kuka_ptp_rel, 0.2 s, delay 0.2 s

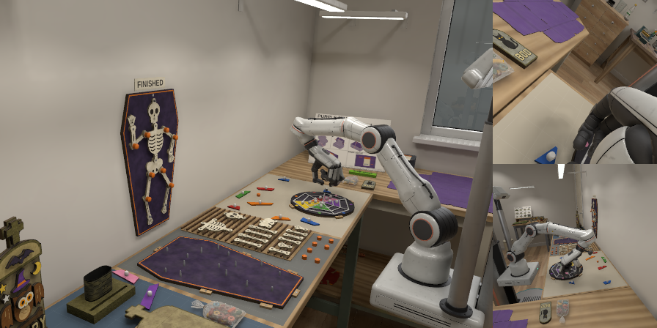R joints 22 42 59 -77 145 89, 560 -291 35, 0 1 -100, -99 -16 0, 8, tips 24 45 155, 25 88 156, 9 61 105, -14 57 93, -30 55 85. Torso joints 306. Base. Camera -105 1407 641, 52 -81 -28, -83 -56 5

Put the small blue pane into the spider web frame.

PTP_REL {A1 0.16, A2 0.15, A3 -0.28, A4 0.12, A5 0.20, A6 -0.18}
